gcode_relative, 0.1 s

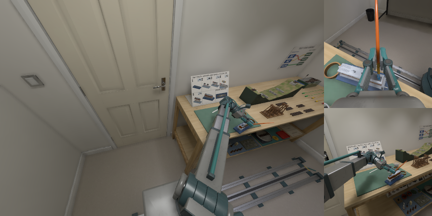R 346 -601 121, -81 -47 -35, -50 86 0, 6. Base. Camera 34 150 756, 69 -18 -70, -25 -97 0

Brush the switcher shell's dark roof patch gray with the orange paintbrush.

G91 G1 X0.7 Y-4.2 Z0.0 A-0.3 B0.3 C0.0 S0.0
